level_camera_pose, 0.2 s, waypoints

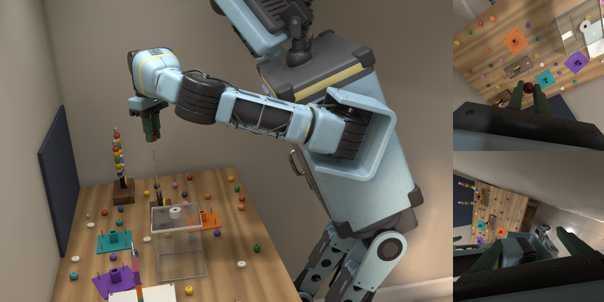R 196 282 1688, -35 94 -3, 71 28 64, 110. L -237 462 1297, 0 100 1, -53 1 -85, 20. Base. Camera 765, -2 37 93, 100 6 0
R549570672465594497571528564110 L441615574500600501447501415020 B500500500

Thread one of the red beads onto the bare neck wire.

R549571672465594497571528565110 L440617574500600500446500416000
